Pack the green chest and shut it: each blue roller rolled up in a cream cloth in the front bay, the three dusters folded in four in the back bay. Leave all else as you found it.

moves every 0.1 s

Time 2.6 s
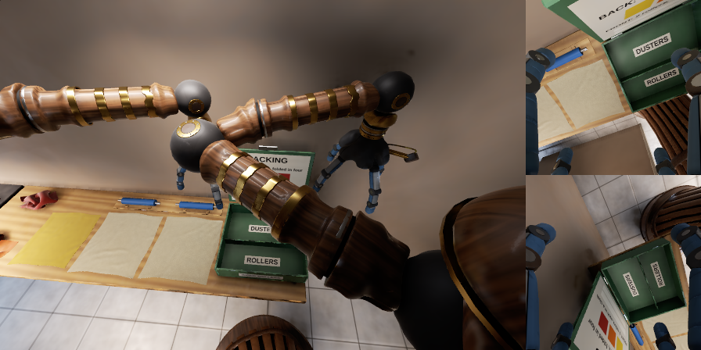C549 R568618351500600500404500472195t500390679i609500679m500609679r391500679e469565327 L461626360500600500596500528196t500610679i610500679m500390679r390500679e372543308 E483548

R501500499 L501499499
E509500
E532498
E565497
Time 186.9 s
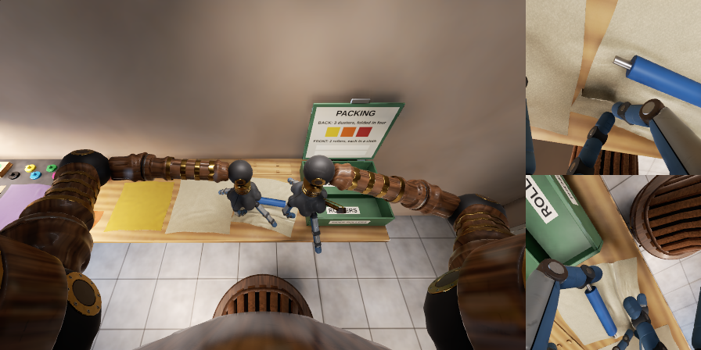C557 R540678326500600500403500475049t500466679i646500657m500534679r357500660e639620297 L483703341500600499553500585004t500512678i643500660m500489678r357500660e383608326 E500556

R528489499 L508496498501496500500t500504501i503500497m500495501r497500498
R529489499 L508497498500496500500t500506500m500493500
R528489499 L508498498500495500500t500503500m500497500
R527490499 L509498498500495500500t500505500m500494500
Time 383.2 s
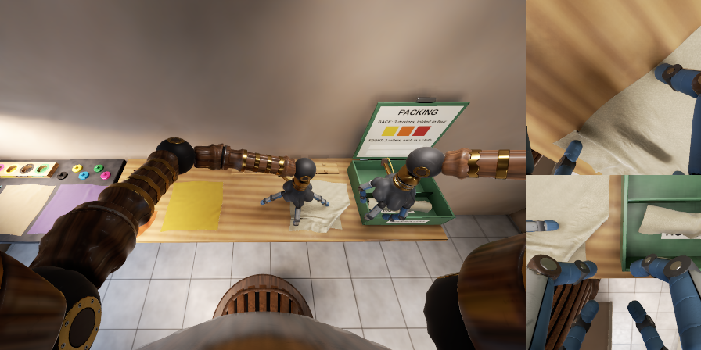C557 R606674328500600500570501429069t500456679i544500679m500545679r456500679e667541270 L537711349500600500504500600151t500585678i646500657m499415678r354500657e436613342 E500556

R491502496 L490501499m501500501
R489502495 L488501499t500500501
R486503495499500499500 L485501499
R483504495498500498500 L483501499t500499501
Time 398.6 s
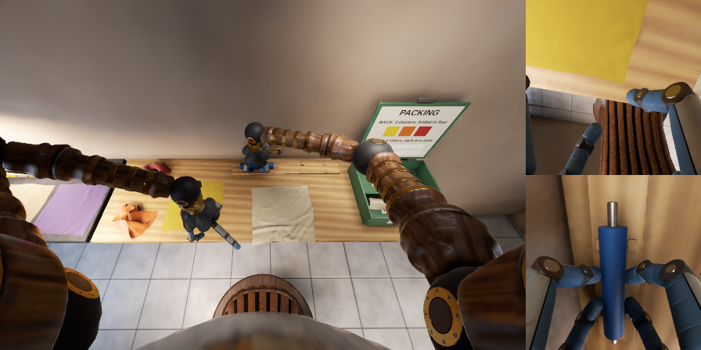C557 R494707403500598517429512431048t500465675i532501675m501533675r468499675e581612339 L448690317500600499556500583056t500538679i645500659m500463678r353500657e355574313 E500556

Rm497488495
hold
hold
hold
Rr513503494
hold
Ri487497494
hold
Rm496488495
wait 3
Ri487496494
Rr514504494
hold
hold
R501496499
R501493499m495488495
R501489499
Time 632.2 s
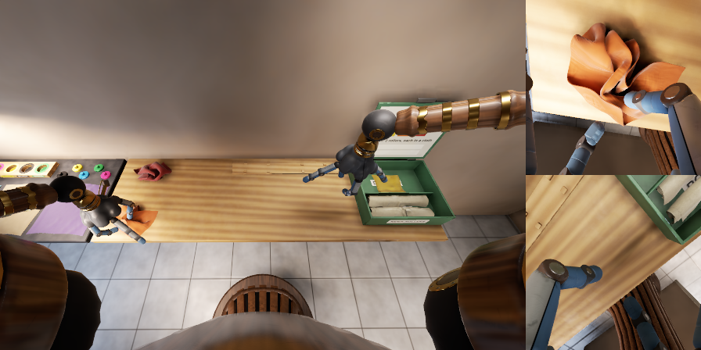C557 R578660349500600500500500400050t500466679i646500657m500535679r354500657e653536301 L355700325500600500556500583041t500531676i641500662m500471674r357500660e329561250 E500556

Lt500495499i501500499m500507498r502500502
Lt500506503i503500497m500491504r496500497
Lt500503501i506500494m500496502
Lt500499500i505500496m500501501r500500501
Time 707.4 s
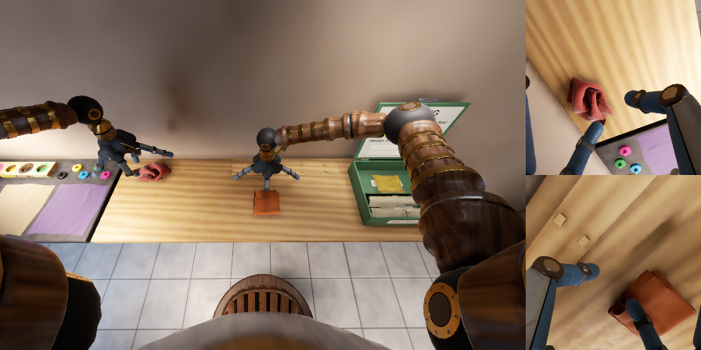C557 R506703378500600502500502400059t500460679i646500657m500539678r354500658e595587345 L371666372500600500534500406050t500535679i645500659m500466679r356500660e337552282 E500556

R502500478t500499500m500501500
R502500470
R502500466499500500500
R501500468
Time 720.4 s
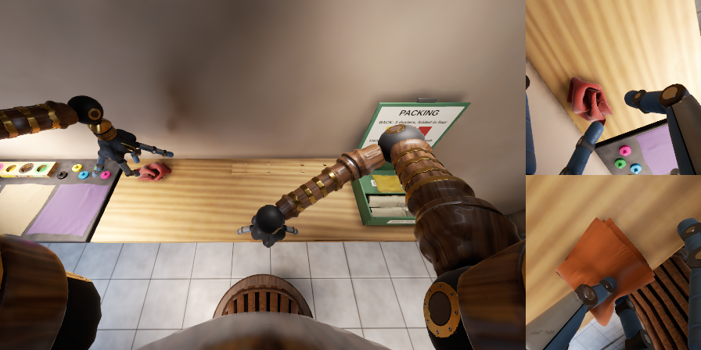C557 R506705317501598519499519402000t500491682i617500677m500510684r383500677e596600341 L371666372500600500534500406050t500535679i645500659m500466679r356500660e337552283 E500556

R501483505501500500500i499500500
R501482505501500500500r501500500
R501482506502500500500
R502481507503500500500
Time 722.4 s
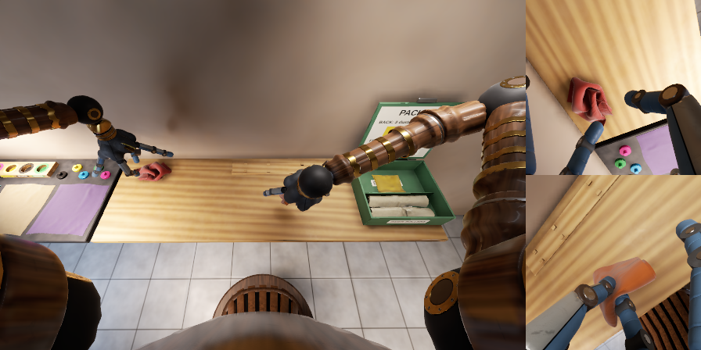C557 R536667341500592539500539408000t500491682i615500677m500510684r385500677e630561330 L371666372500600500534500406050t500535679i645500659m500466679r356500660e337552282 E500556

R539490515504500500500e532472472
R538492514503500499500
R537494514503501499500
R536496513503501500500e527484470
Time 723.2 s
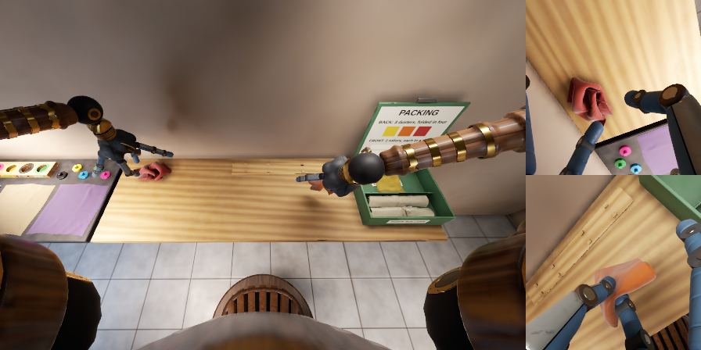C557 R567662354501589546500546411000t500491683i615500677m500510684r385500677e653543304 L371666372500600500534500406050t500535679i645500659m500466679r356500660e336553283 E500556

R537498510502500500500e524502462
R537498509502500500500e522500463
R537498508e517494467
R537498508502500500500e516500466
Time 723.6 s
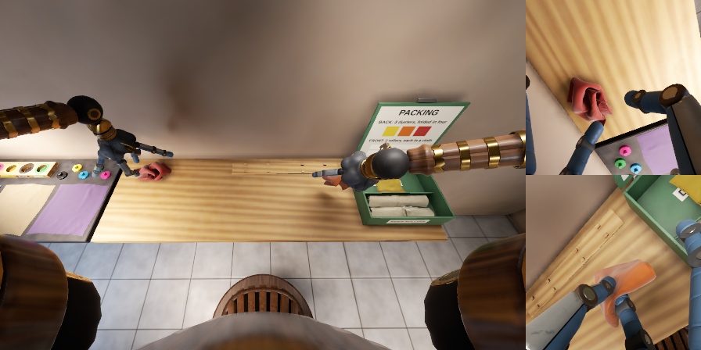C557 R583661358501588548500548412000t500491683i615500677m500510684r385500677e661541288 L371666373500600500534500406050t500535679i645500659m500466679r356500660e336553283 E500556

R537498508e515503466
R537498508502500500500e510496472
R537498508502500500500e510500471
R536498508502500500500e510507471
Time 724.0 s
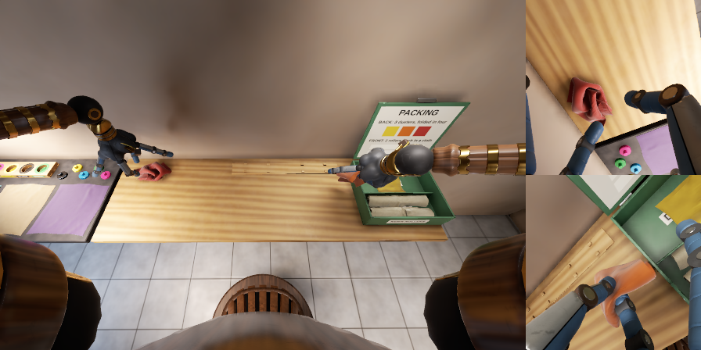C557 R600661362500587549500549413000t500491683i615500677m500510684r385500677e667541273 L371666373500600500534500406050t500535679i645500659m500466679r356500660e336553283 E500556

R536498508503501500500e507503476
R535499508e503494485
R534500508502500500500
R533499509
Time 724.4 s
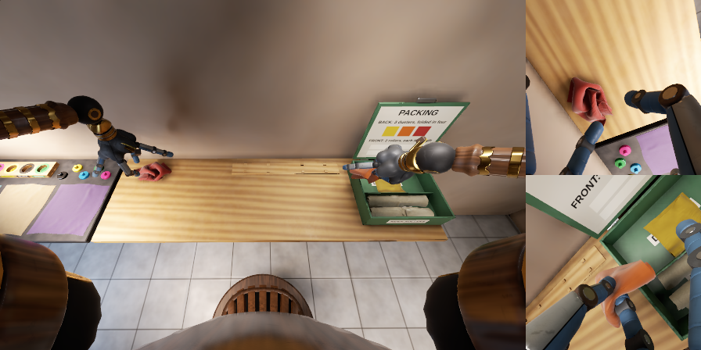C557 R615661367501585552500552415000t500491683i615500677m500510684r385500677e669539264 L371666373500600500534500406050t500535679i645500659m500466679r356500660e336553283 E500556

R533499508502500500500e501498490
R533499508e503505488
R534500509502500500500
R535500510
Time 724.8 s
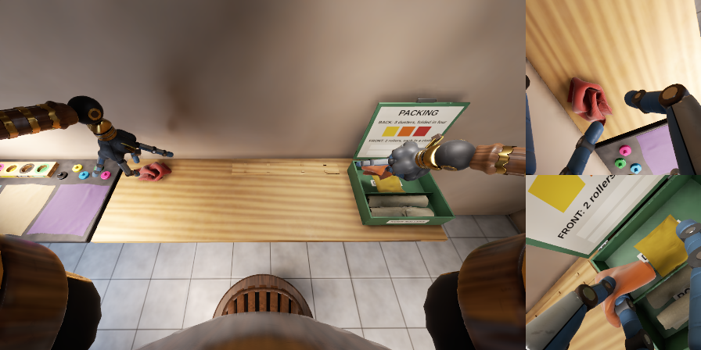C557 R630661371500584554500554416000t500491683i615500677m500510684r385500677e670539259 L371666373500600500534500406050t500535679i645500659m500466679r356500660e336553283 E500556

R536501510502500500500
R535501510e497490505
R533501509502501499500e498496505
R530502508e501505501
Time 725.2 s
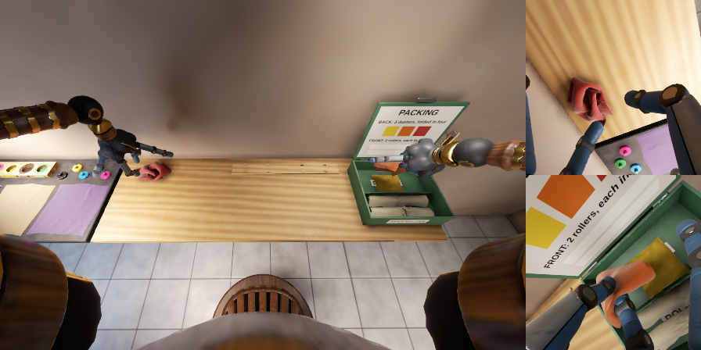C557 R645661376500583556500556417000t500491683i615500677m500510684r385500677e669535260 L371666373500600500534500406050t500535679i645500659m500466679r356500660e336553283 E500556

R526503507502500500500e501506502
R520503505502500500500e500504504
R514504503e501507503
R508507502e502510503
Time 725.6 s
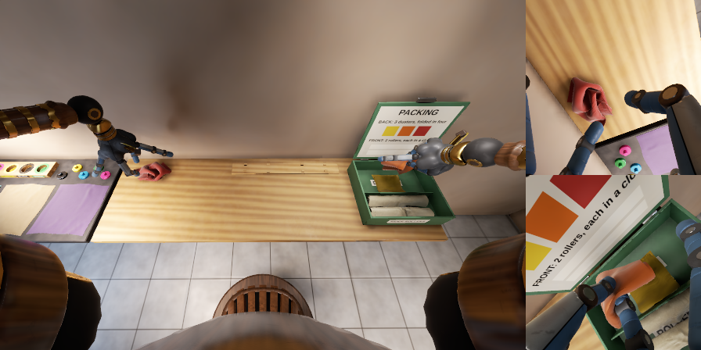C557 R654663378501582557500557418000t500491683i615500677m500510684r385500677e669537260 L371666373500600500534500406050t500535679i645500659m500466679r356500660e336553283 E500556

R504510501501500500500e502512504
R503514501e502516505
R503517501e503521503
R502519500
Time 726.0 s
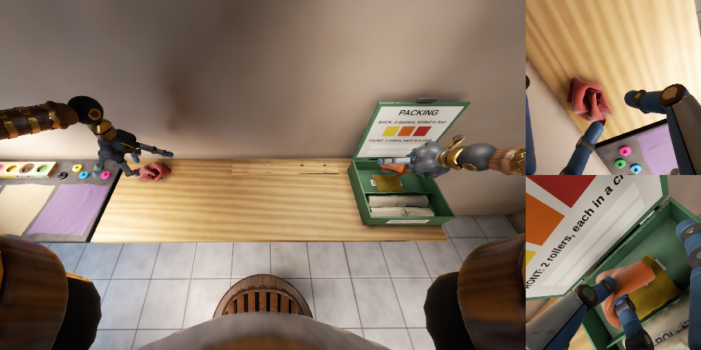C557 R656669380500582558500558418000t500491682i615500677m500510684r385500677e670543261 L371666373500600500534500406050t500535679i645500659m500466679r356500660e336553283 E500556

R502519500
R501517500
R500513499
R499506499
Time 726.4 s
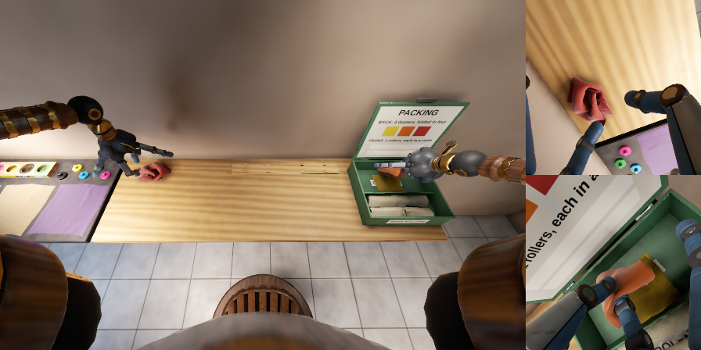C557 R656677380500582558499558418000t500491682i615500677m500510684r385500677e671552261 L371666373500600500534500406050t500535679i645500659m500466679r356500660e336553283 E500556

R499501499
hold
hold
hold
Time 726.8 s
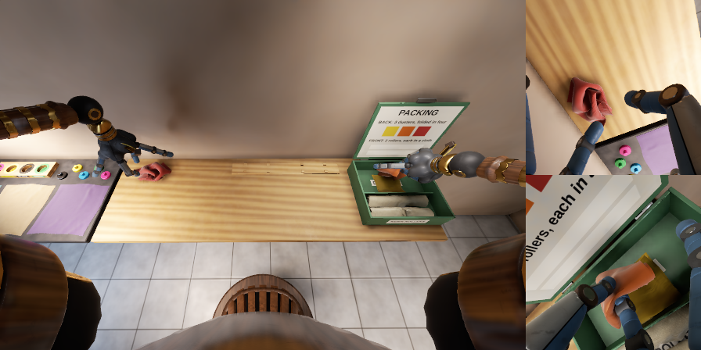C557 R656678380501582558500558418000t500491682i615500677m500510684r385500677e671553260 L371666373500600500534500406050t500535679i645500659m500466679r356500660e336553283 E500556

hold
hold
R499499499
hold
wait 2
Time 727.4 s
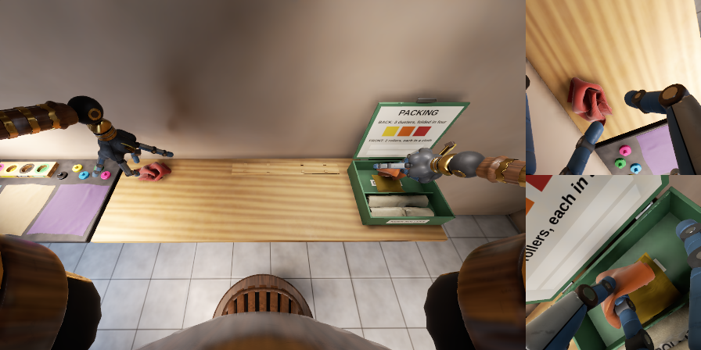C557 R656678380501582558500558418000t500491682i615500677m500510684r385500677e671553260 L371666373500600500534500406050t500535679i645500659m500466679r356500660e336553283 E500556

hold
hold
R499501503
R499504507
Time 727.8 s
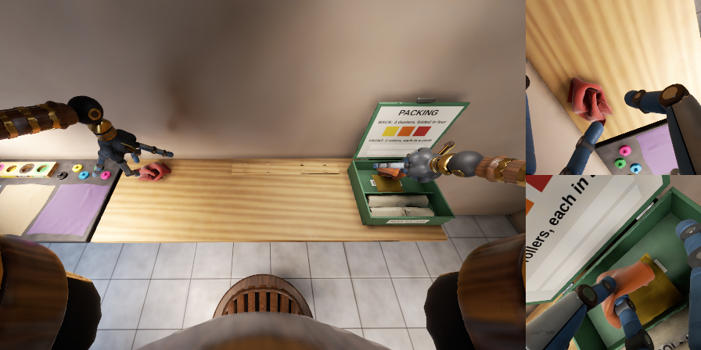C557 R656678381500582558500558418000t500491682i615500677m500510684r385500677e671553261 L371666373500600500534500406050t500535679i645500659m500466679r356500660e336553283 E500556

R499506510
R500505512e496502519
R500503514e495498521
R500501515e495500520
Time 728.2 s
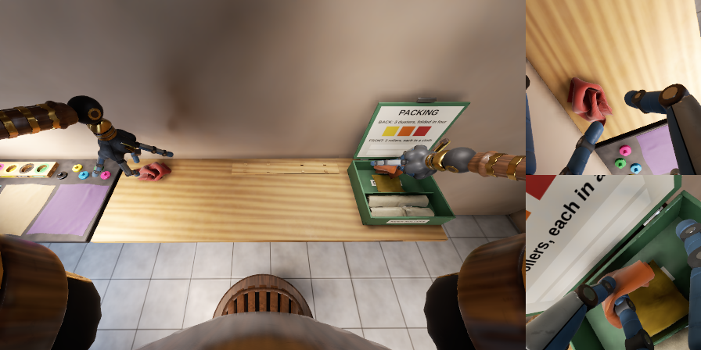C557 R656681387500582558500558418000t500491682i615500677m500510684r385500677e670554267 L371666373500600500534500406050t500535679i645500659m500466679r356500660e336553283 E500556

R499500516
R500500515
R500500512
R500500508e497505511
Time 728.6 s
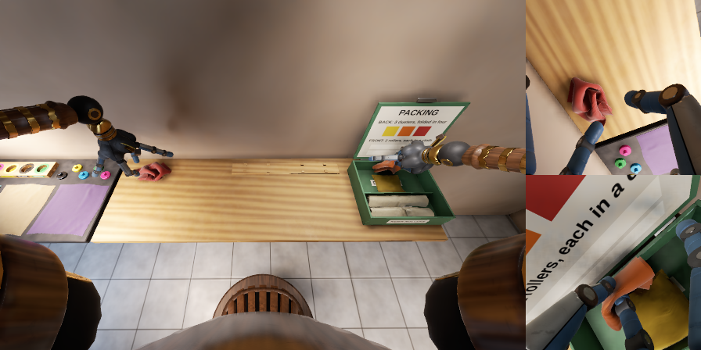C557 R656681393500582558500558418000t500491682i615500677m500510684r385500677e668554274 L371666373500600500534500406050t500535679i645500659m500466679r356500660e336553283 E500556

R500501503499500500500e499506504
R500503499e500508501
R500504497499500500500e500508501
R500504496499500500500e500508501
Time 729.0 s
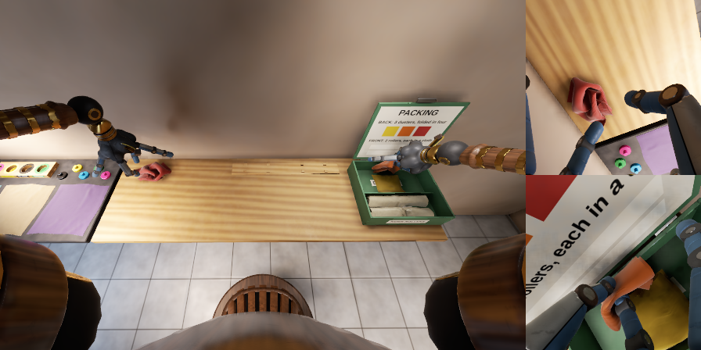C557 R656683393500583556500556417000t500491682i615500677m500510684r385500677e668557274 L371666373500600500534500406050t500535679i645500659m500466679r356500660e336553283 E500556

R499504495499500500500e500507501
R499504494498500500500e501508498
R500503493496500499500e499502503 Le500504501
R500503491494500500500e497496509
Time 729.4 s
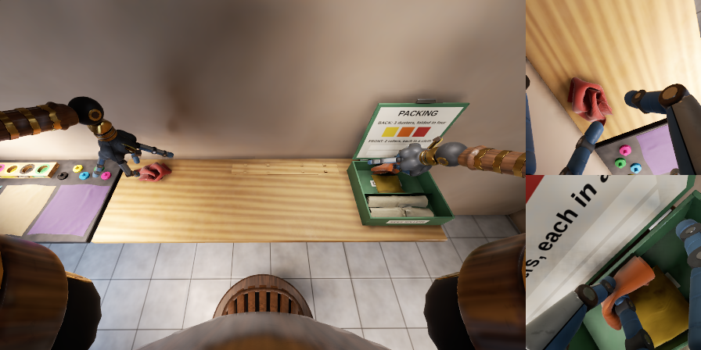C557 R656686391501585552500552415000t500491682i615500677m500510684r385500677e668559274 L370666373500600500534500406050t500535679i645500659m500466679r356500660e336553283 E500556

R499503489493500500500e497495509
R500501488493500500500e498496506
R499503486493500500500e499499503
R499503487493500500500e499501503
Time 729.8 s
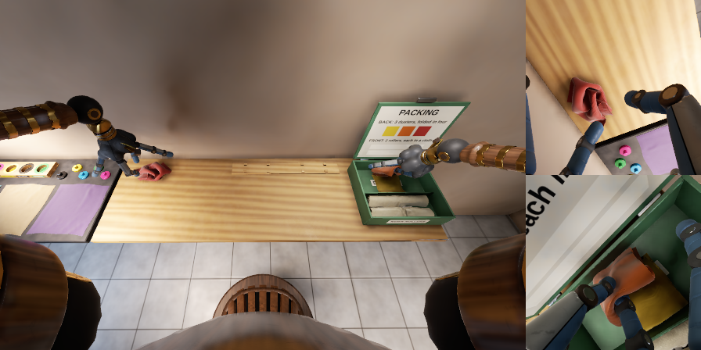C557 R656687385500590543500543410000t500491682i615500677m500510684r385500677e668557275 L371666372500600500534500406050t500535679i645500659m500466679r356500660e336553282 E500556

R499503488492500500500e499506504
R500504488490500500500e497504510
R500506488489500500500e495500515
R500506490489500500500e494502518
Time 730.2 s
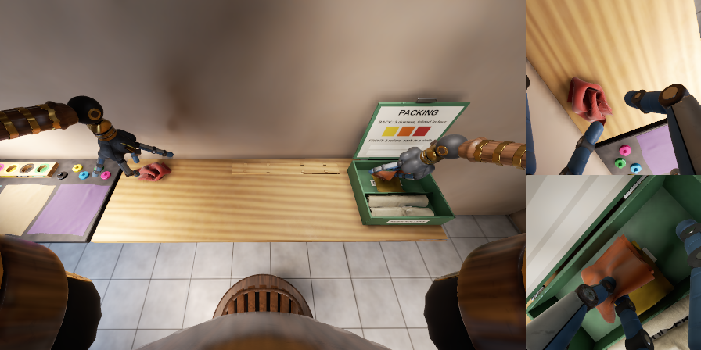C557 R656690380500596529500529404000t500491682i615500677m500510684r385500677e667558277 L371666373500600500534500406050t500535679i645500659m500466679r356500660e336554282 E500556

R499506491489500500500e494504517
R500506491489500500500
R500506492490500500500
R500507493490500499500
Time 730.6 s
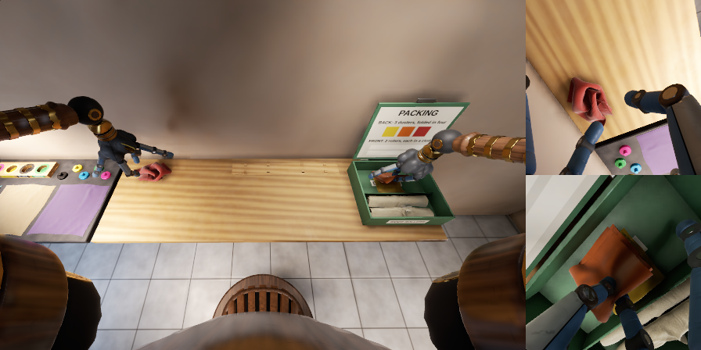C557 R656693376500599514500514401000t500492682i615500677m500511684r385500677e665559283 L371666373500600500534500406050t500535679i645500659m500466679r356500660e336554282 E500556

R500506494491500499500
R500506494491500500500
R500506495491500500500
R499506496491500500500
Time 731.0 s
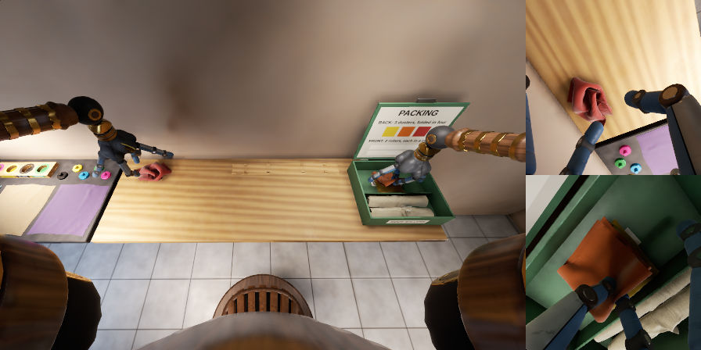C557 R656696374500600500500500400000t500492682i615500677m500511684r385500677e662562289 L371666372500600500534500406050t500535679i645500659m500466679r356500660e336554282 E500556

R499505496491500499500
R500506496492500499500
R500507498492500500500
R500507497492500500500e491520514
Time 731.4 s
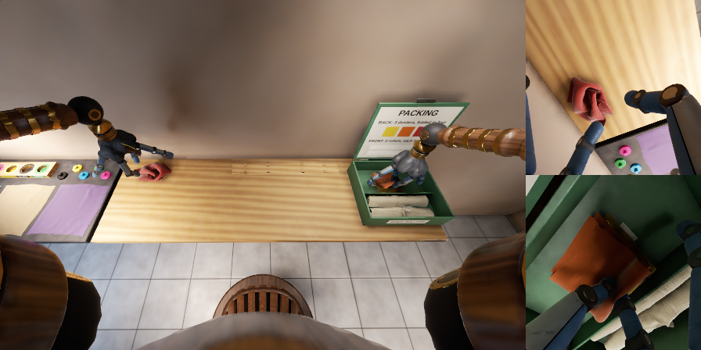C557 R656699372500599487500487401000t500492682i615500677m500511684r385500677e659566296 L371666372500600500534500406050t500535679i645500659m500466679r356500660e336553282 E500556

R500505498492500500500e491522513
R500504498493500500500e491519512
R500501499496500499500
hold
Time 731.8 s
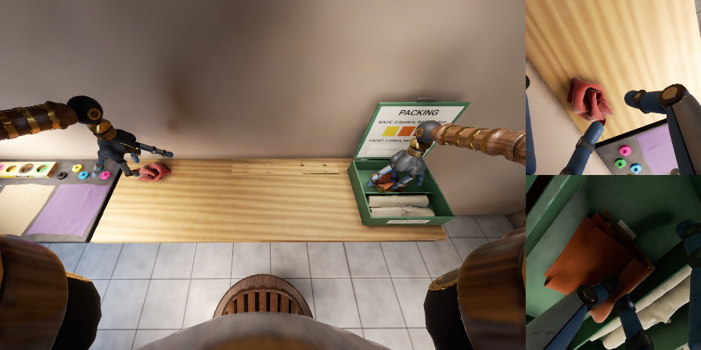C557 R656701372500598479499479402000t500492682i615500677m500511684r385500677e656572299 L371666372500600500534500406050t500535679i645500659m500466679r356500660e336553282 E500556

hold
R500499499500500500500
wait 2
R500500500r499500500
R500500501t500517490i508500496m500474485r492500496
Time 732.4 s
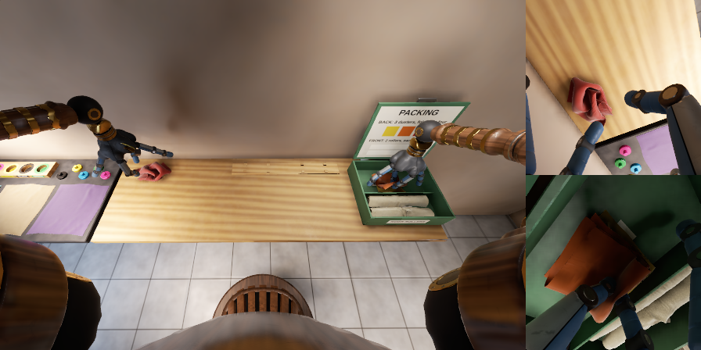C557 R656701372500598479499479402000t500492682i615500677m500511684r385500677e656572300 L371666372500600500534500406050t500535679i645500659m500466679r356500660e336553282 E500556

R499500502t500501497i520500489m500493494r480500489
R500499503t500502497i519500489m500496496r477500486
R500499503t500495498i520500487m500505498r480500486
R500500502t500501497i514500489m500497495r487500490
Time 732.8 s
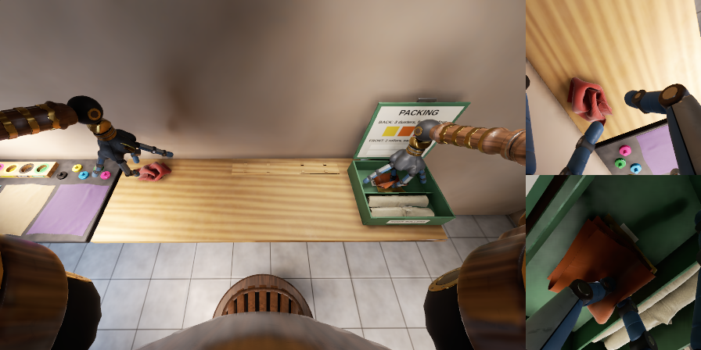C557 R656701373500598479499479402002t500491680i636500666m500512682r362500664e655573301 L371666372500600500534500406050t500535679i645500659m500466679r356500660e336553282 E500556

R499500502t500495497i510500492m500501494r492500494
Rt500499499m500499497
R500499501t500493500i505500496m500506499
Rt500490501m500511501
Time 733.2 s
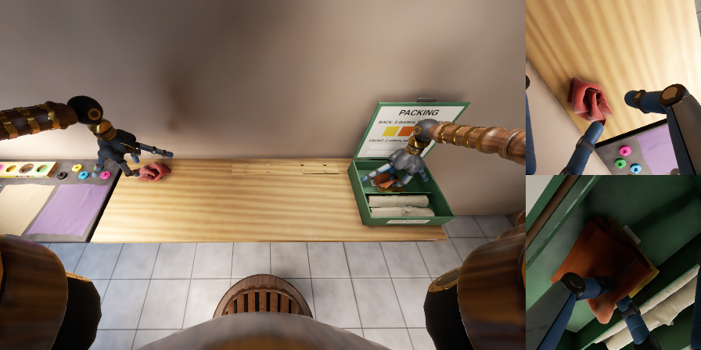C557 R656701374500598479499479402006t500487678i644500659m500512677r354500658e654573302 L371666372500600500534500406050t500535679i645500659m500466679r356500660e336553282 E500556

Ri502500498m500510501
hold
Rt500499500
Rt500499500m500502501
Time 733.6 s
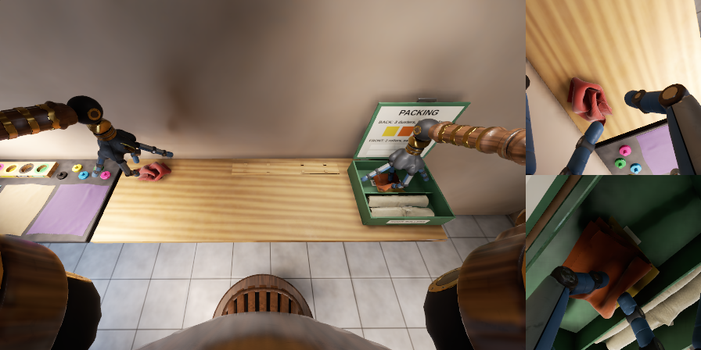C557 R656701374500598479499479402024t500478679i646500657m500522678r354500658e654573302 L371666372500600500534500406050t500535679i645500659m500466679r356500660e336553282 E500556

R500498499501500500500
R500495498t500498500m500502500
R500492497502500500500t500498500m500502500
R499490497t500497500m500503500
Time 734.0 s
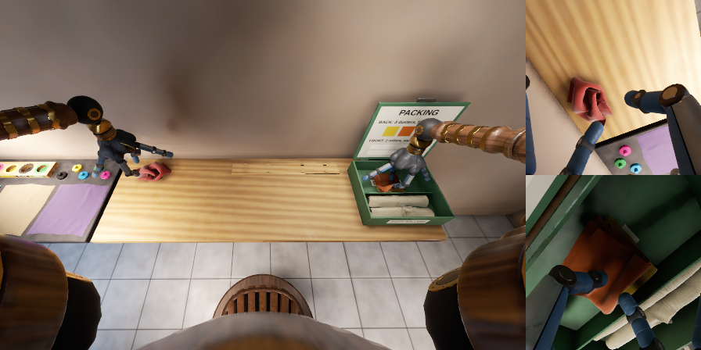C557 R656699374500598481500481402028t500476679i646500657m500524679r354500658e656572300 L371666372500600500534500406050t500535679i645500659m500466679r356500660e336553282 E500556

R500489496502500500500
R500489496t500498500m500502500
R501488495502500500500
R500489494503500500500t500498500m500502500
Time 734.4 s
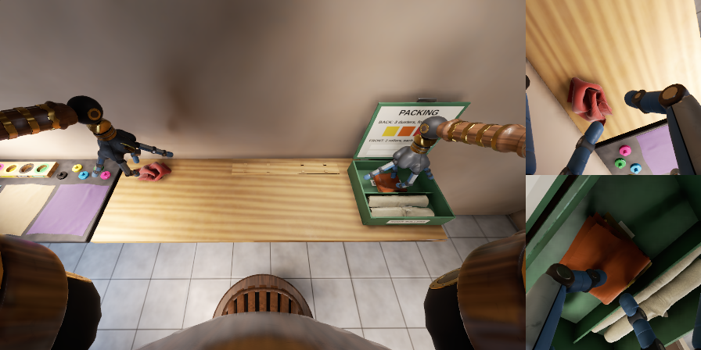C557 R656694373501599484500484401033t500474679i646500657m500526679r354500658e658567297 L371666372500600500534500406050t500535679i645500659m500466679r356500660e336553282 E500556

R500489492504500500500
R500488491504500501500t500498500m500502500
R500487490504500501500
R499486490504500500500
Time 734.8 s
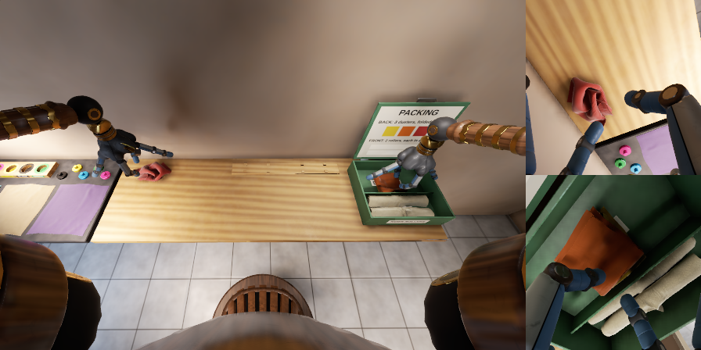C557 R656690369500600490500490400037t500472679i646500657m500528679r354500658e662561290 L371666372500600500534500406050t500535679i645500659m500466679r356500660e336553282 E500556

R497484490503500500500m500501500
R495483489503500501500t500499500m500501500
R493481487503500501500
R490480486503500500500
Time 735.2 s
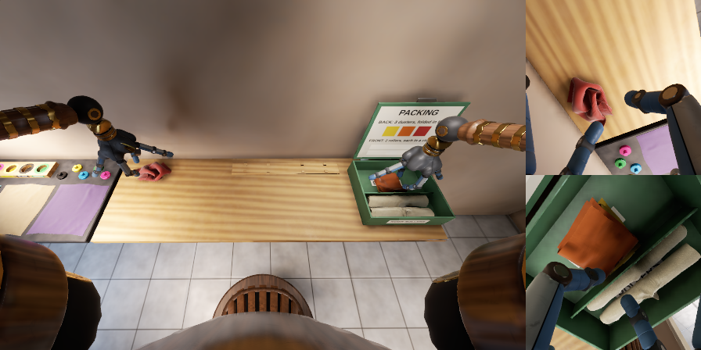C557 R654682365500600495500495400038t500471679i646500657m500529679r354500658e665554283 L371666372500600500534500406050t500535679i645500659m500466679r356500660e336553282 E500556

R488479485503500500500
R486480485m500501500
R483482487502500501500
R482485488503500500500
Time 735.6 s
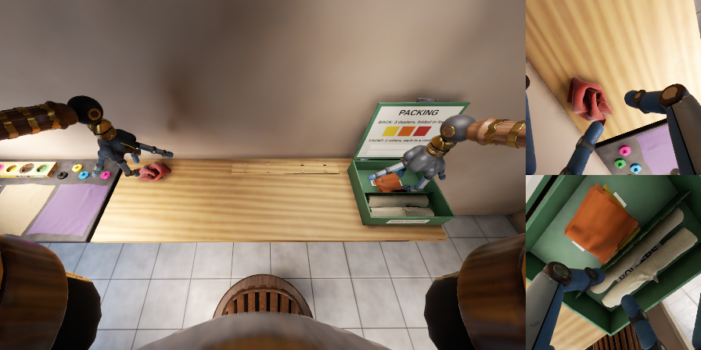C557 R647674359501600499500499400039t500471679i646500657m500530679r354500658e666545276 L371666373500600500534500406050t500535679i645500659m500466679r356500660e336553282 E500556

R479488489
R475489491
R470490492
R466490493
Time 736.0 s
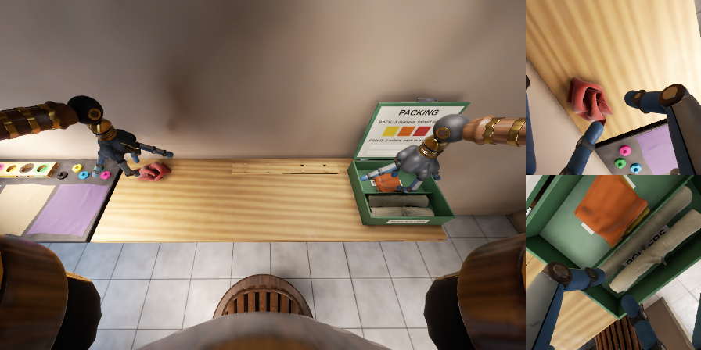C557 R635669356501600501500501400039t500471679i646500657m500530679r354500658e666539275 L371666373500600500534500406050t500535679i645500659m500466679r356500660e336553282 E500556

R462490493
R459491493
R458492493
R458493493
